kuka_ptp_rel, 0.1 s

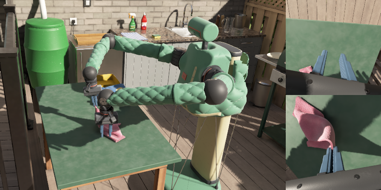R joints 99 37 -102 101 -74 79 -11, 769 -92 963, -12 13 -98, 94 -30 -16, 3. L joints 117 46 -124 96 -73 74 -58, 829 309 1004, 1 0 -100, 98 -18 1, 30. Torso joints 624. Base. Camera 1232 1521 1856, -40 -81 -44, -91 41 7

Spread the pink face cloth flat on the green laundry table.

R: PTP_REL {A1 -0.82, A2 0.27, A3 -0.06, A4 -1.01, A5 -0.11, A6 -0.28, A7 -1.30}
R: GRIP(1.9)
